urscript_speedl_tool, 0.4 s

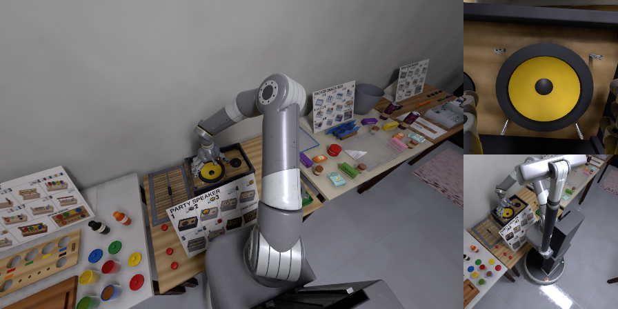R -116 782 563, 1 100 1, -93 1 -38, 152, tips 0 -100 172, 30 101 171, 0 108 167, -30 101 172. Base. Camera 940, 0 77 64, 100 0 0

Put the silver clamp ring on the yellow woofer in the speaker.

speedl(in_tool([0.001, -0.165, -0.089, -0.01, 0.01, 0.04]), a=5)
rq_move(0)
set_thumb([0.000, 0.000, 0.000])
set_index([0.000, -0.002, 0.001])
set_middle([0.000, -0.016, 0.011])
set_ring([0.000, 0.000, 0.000])
set_base([0.000, 0.000, 0.000])
